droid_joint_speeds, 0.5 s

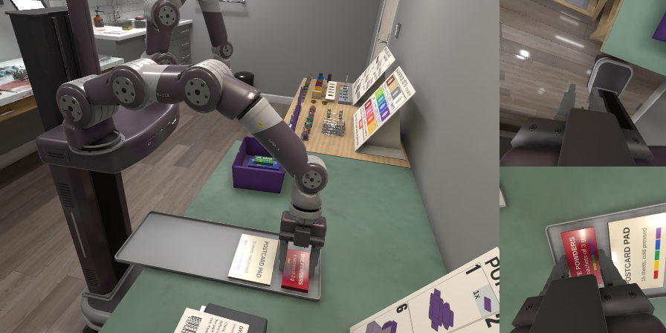R joints 7 67 4 60 -16 48 93, 595 -303 20, 1 -21 -98, -100 0 -1, 56. L joints 46 8 18 134 1 19 -42, 232 365 125, 0 0 -100, 8 -100 0, 28. Torso joints 687. Base. Camera 563 -820 574, -15 85 -51, 98 20 5

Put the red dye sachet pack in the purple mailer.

[-0.06, -0.54, 0.11, 0.49, -0.01, -0.15, -0.38, 0.51, 0.00, 0.00, 0.00, 0.00, 0.00, 0.00, 0.00, 0.70, 0.000, 0.000, 0.000, 0.000]
